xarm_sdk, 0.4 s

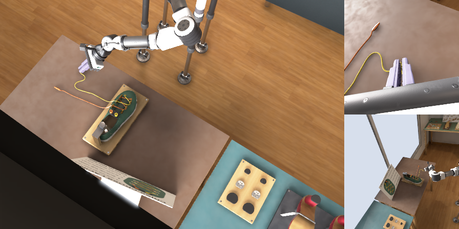R 726 -155 22, 50 -46 -73, -68 -73 -2, 6. Base. Camera 1322 504 1699, -34 -10 -93, -48 87 8
arm.set_servo_cartesian([726.0, -154.6, 21.8, -178.8, -42.9, -44.0])
arm.set_gripper_position(43)
base.move(0.0, 0.0, 0.0)

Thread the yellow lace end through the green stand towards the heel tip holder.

arm.set_servo_cartesian([736.8, -111.3, 69.2, -171.4, -44.2, -59.2])
arm.set_gripper_position(2)
base.move(-0.1, 0.0, 0.0)
